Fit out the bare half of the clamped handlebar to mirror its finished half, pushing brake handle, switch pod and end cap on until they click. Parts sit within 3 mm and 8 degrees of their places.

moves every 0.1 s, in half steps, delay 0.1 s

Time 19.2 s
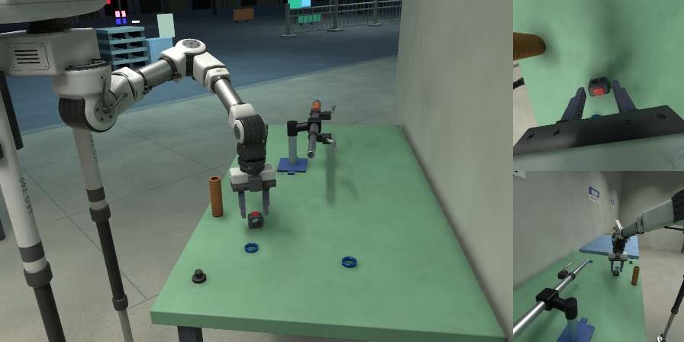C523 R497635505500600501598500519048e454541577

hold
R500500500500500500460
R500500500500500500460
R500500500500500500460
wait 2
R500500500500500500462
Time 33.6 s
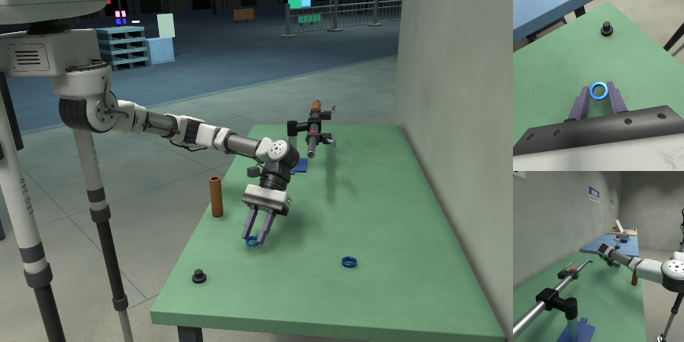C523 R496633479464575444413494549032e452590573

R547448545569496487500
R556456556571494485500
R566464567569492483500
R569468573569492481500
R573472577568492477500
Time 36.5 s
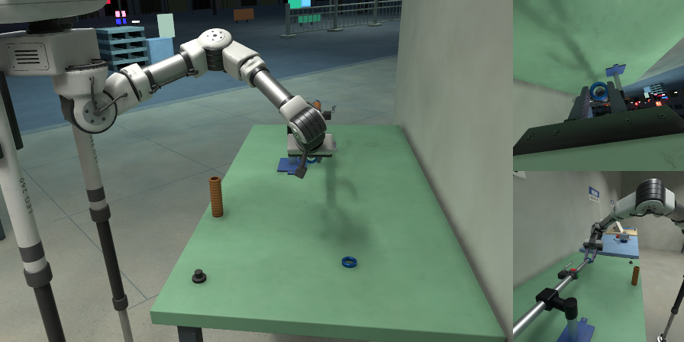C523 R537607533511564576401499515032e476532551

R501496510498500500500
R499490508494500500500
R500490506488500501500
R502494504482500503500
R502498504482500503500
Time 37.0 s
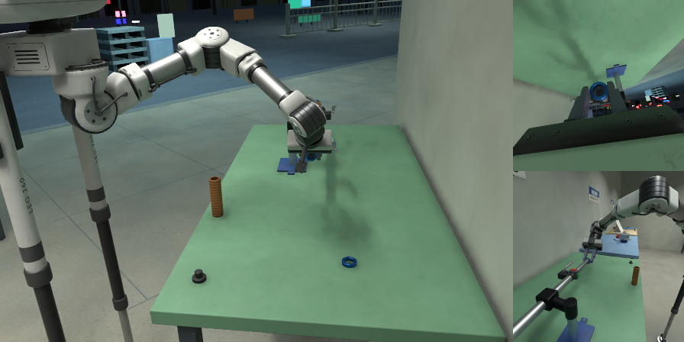C523 R537606535511570571401500515032e472531555

R502500504484500503500
R500500504490500501500
hold
hold
hold
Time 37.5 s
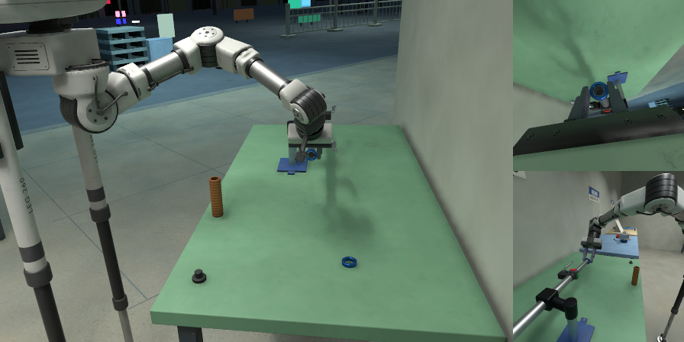C523 R537606536510576564401500515032e470531558

R506500536
R513500571e474502532
R516500591e469506538
R514500589
R514500589
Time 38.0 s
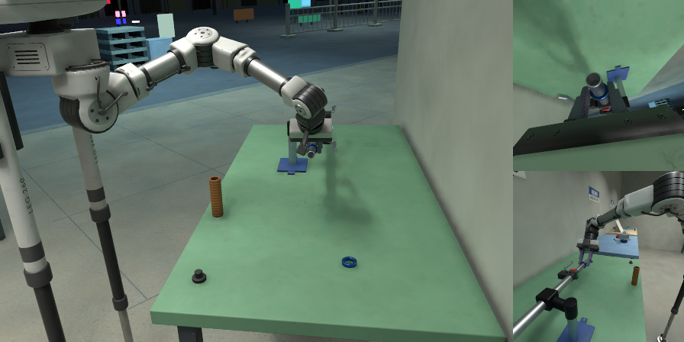C523 R540606552509577564401500515032e465532565

R514500585
R511500567
R507500547
R502500522
hold
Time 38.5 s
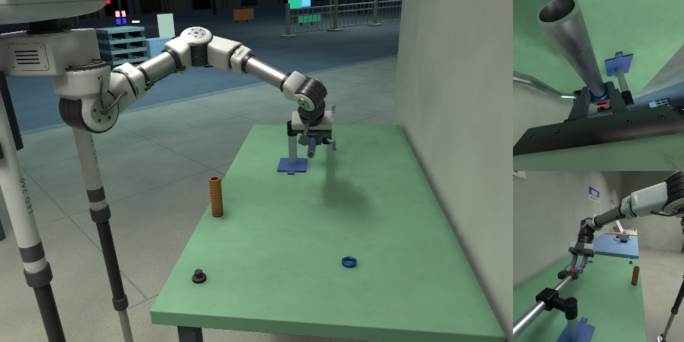C523 R542606567510577564401500515032e460532569

hold
R500500500
R500500500500500500513
hold
R500500500
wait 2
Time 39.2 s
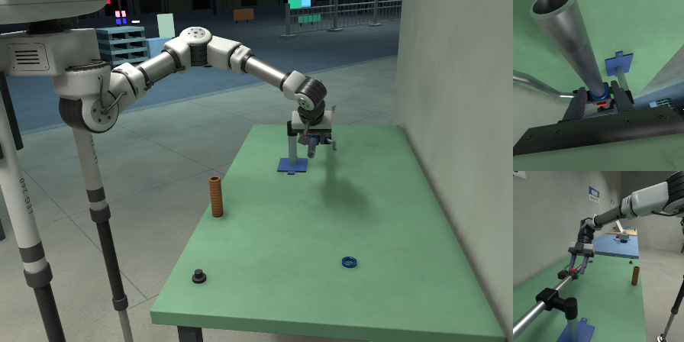C523 R542606567510577563401500515045e460532569

hold
hold
R498476478
R491452455498500502503
R479436424489500507500
R466440407477500516506
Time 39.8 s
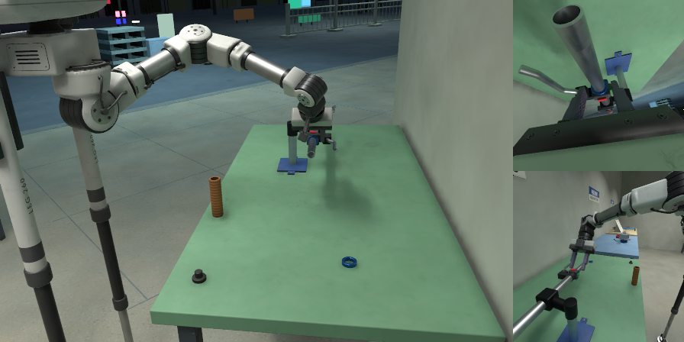C523 R541600561509578562401499515046e460527567

R448452404460504525500
R430468411446506532504
R413482424437506536500e465526544
R402494433433506535503
R396510445432508531500
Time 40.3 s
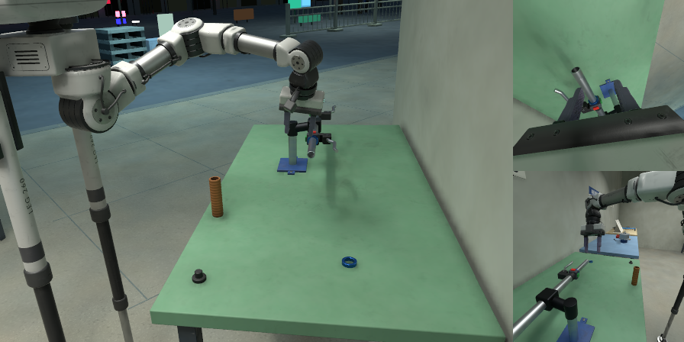C523 R524590538489596526404483523058e454529573

R389518452432508529500
R386528464430506527500
R388536474430506525500
R393544485428506521500
R398548493429506519500
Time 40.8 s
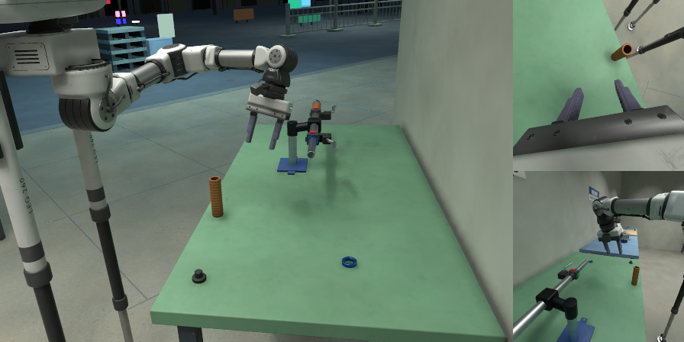C523 R496596528467589470411481541058e433552590

R409554506427504517500
R423556513429502515500
R444554520443500510500e426602497
R462548521461500507500e450552497
R479536521482500505500e474512500
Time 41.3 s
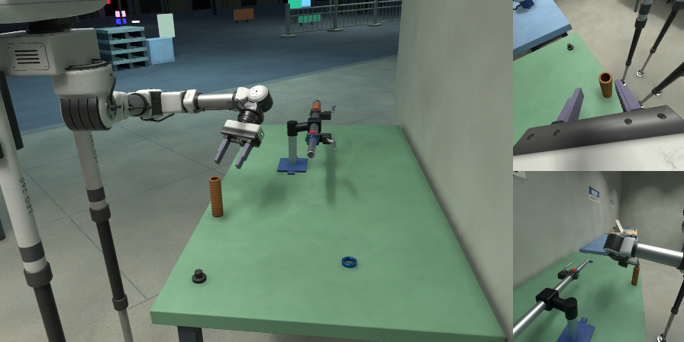C523 R477609531458555428413498549058e413580592

R489524515494500502500e488494503
R495514510e498494502
R500508506e498494502
Re500498500
hold
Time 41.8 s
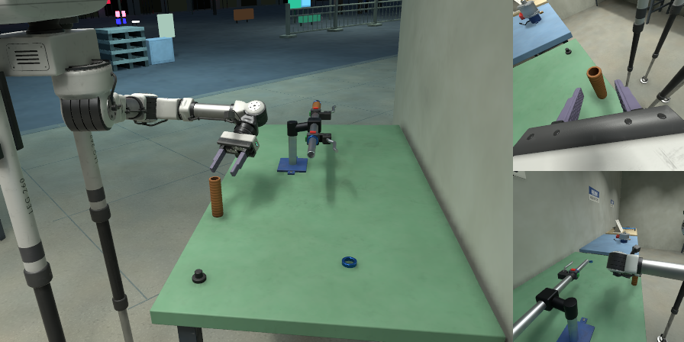C523 R475614534457550425413500549058e411579592

R500500500
hold
R498502496500500500497
R495514480500500500496
R491530461
R483538453500500500497
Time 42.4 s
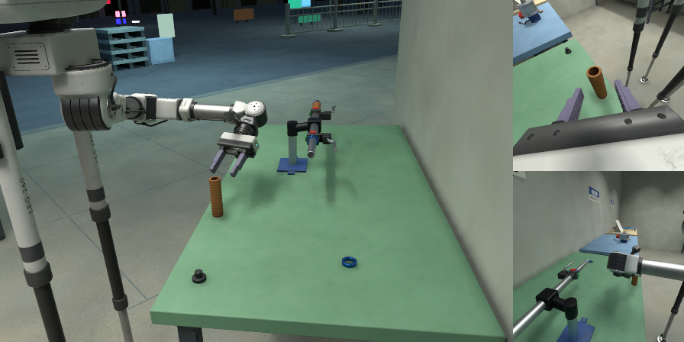C523 R474616531457550425413500549054e411581592

R477538454
R479530462500500500497
R484522473
R491512487500500500497
hold
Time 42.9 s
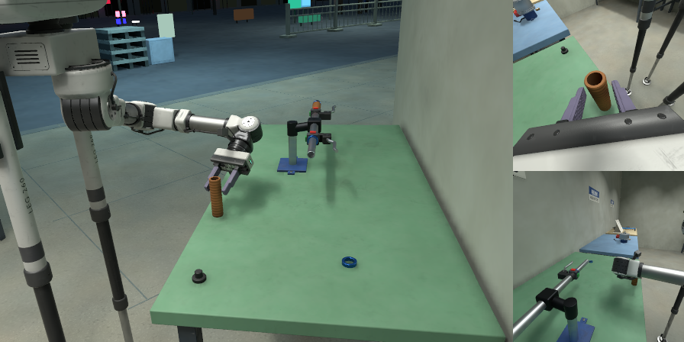C523 R469624521457550425413500550045e408586590

R500500500500500500497
hold
R500500500500500500497
hold
R500500500500500500497
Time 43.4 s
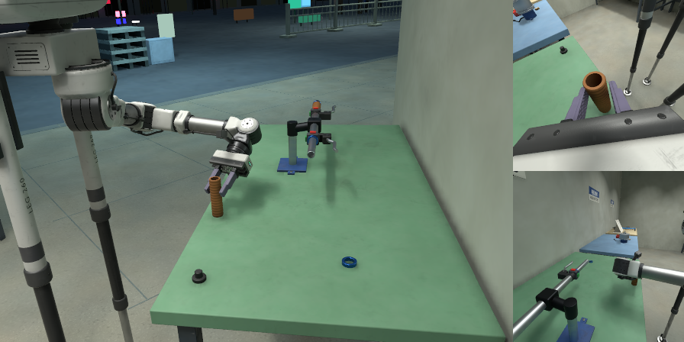C523 R469624521457550425413500550039e408586590

hold
R500500500500500500497
hold
R500500500500500500497
hold
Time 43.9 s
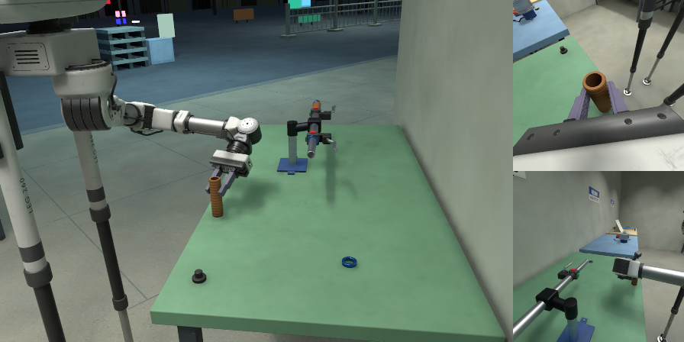C523 R469624521457550425413500550032e408586590

hold
hold
hold
R506478498506492506500
R512458497513482515497
R520454495522466524509
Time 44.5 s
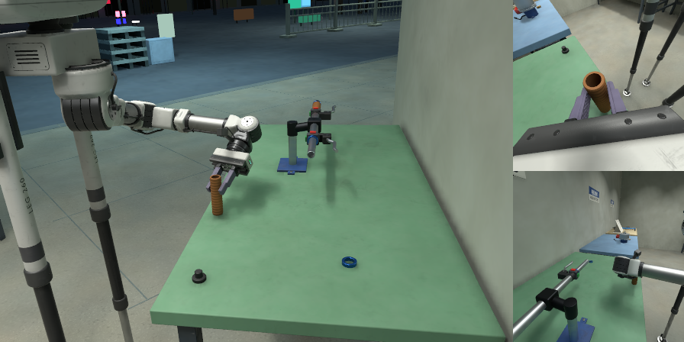C523 R470620521459551425411493544030e409583591

R529462492528454532500e501434516
R537468493532448536500
R543472491530448536500
R551476489526444536497
R555480488524442536500
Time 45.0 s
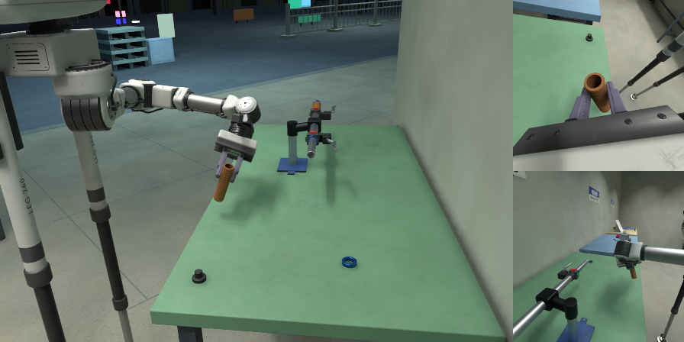C523 R480612519475561424409459497030e411566595

R559484488522442536500
R563488488520442535509
R567490491518440535500
R569492491514438535497
R569494491512438533500
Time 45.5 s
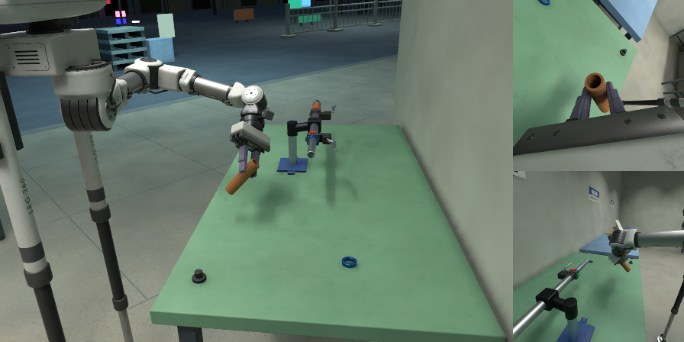C523 R497609516494568427442438447028e419551593

R569496493510438533500
R569498493508436533496
R569500495504436532509e538440479
R566500497502436530497
R562502500500434530496
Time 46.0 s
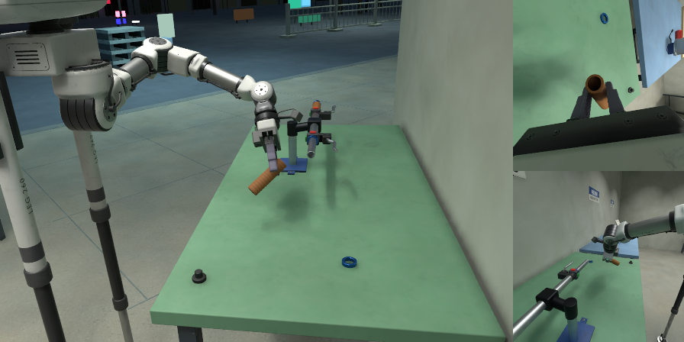C523 R514609514512573433499433426027e429536588

R558502502496434528509
R554502506494434528500
R549502509492434528500e522462477
R543504511490436525497e515472483
R533504512491446519500e507488492
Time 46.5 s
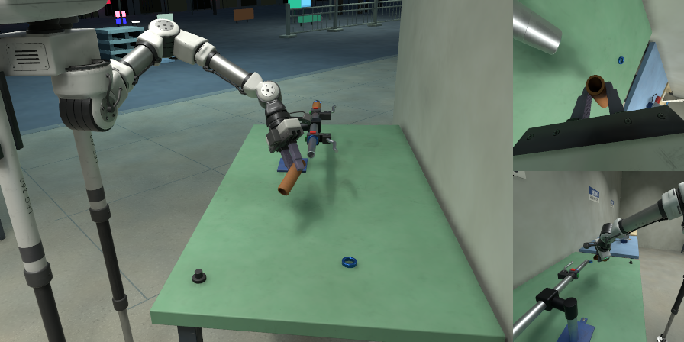C523 R528609516531575442555436446027e436525582

R523502516491460513500e502490494
R517500517493476508509e500498498
R513500519498488504500e500502500
R507500513500496502497
hold
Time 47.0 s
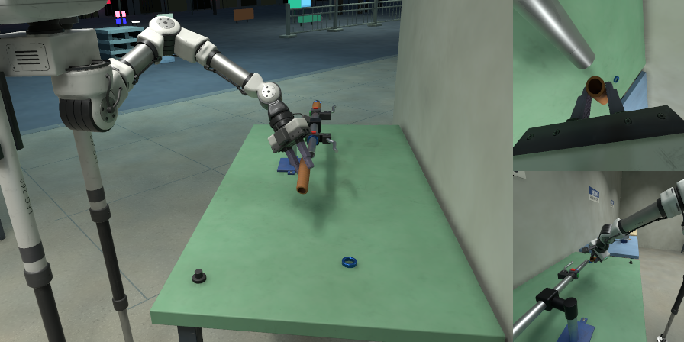C523 R532610520537575446569438462027e436525582

hold
R500500500500500500509
hold
R500500500500500500497
R500500500500502500509
hold
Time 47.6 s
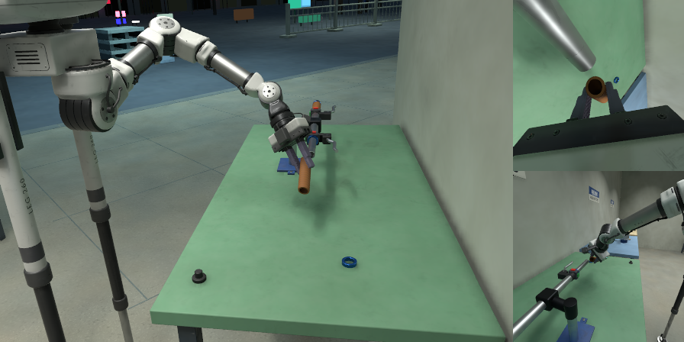C523 R532610520537575446569439462027e436525582

R500500500500500500509
hold
hold
hold
R502498506492506503500
R501496512485514509509
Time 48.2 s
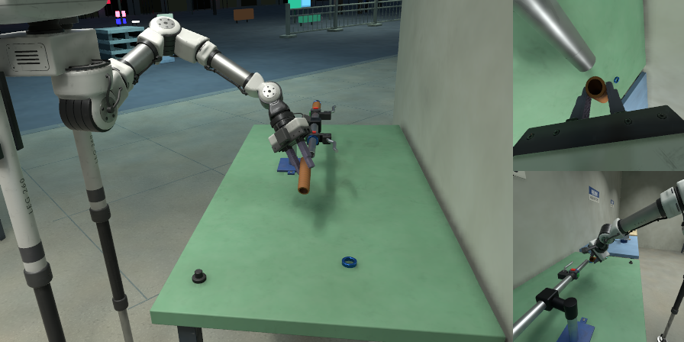C523 R532610520536575445569439461028e436527583

R503496516481516513500
R503496514479516513500
R503496512479516513500
R503496514481516511500
R505496518489510507500
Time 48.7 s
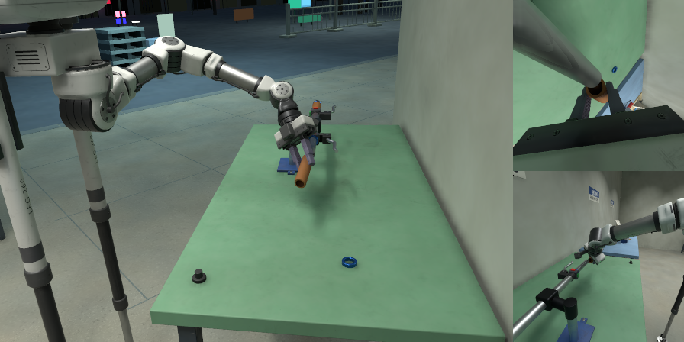C523 R533609524520567429570439462028e439542586

R505498520
R505498518
R505498516
R505496510
R508494507
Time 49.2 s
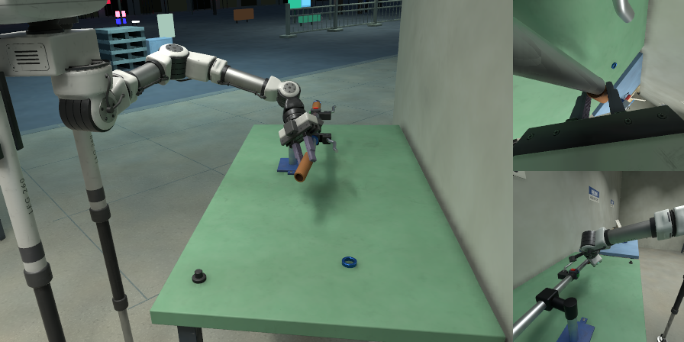C523 R534608528516566426570440462028e440544586

R510494505
R510492505498498500500
R510492505496494500500
R510492505492490499500
R510492503488484499509
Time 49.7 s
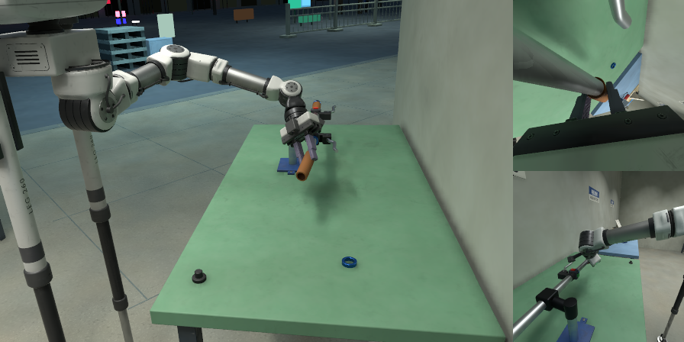C523 R535608529517564425572440464029e440545586

R510490503484478501500
R510490505482474501509
R510492505480474501500
R508494505486480501509
hold
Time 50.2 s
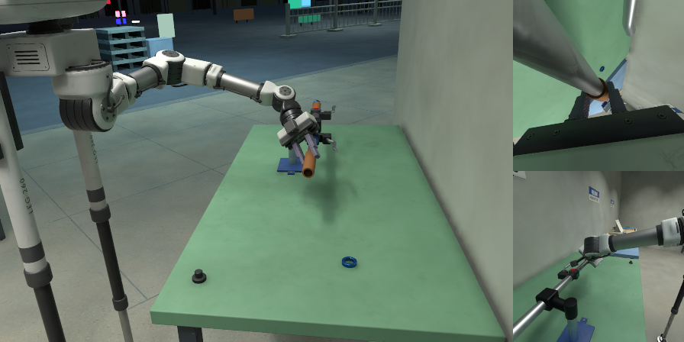C523 R537606529529554421576437485031e434549589

hold
hold
hold
R500498502494498500490
R500496502492500501500
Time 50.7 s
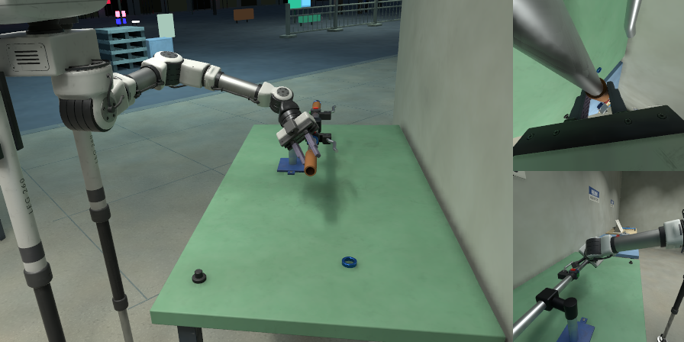C523 R537606529530554421577437487031e434549589

R500496504
R501498510
R505498516
R506498524
R506498532
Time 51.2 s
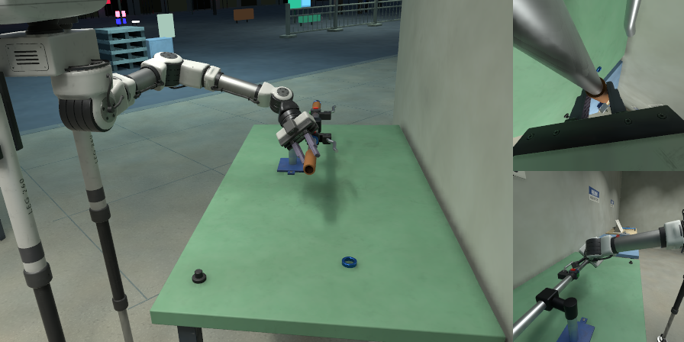C523 R537606529530553421577437486030e434550589

R508498537
R508498535
hold
hold
hold
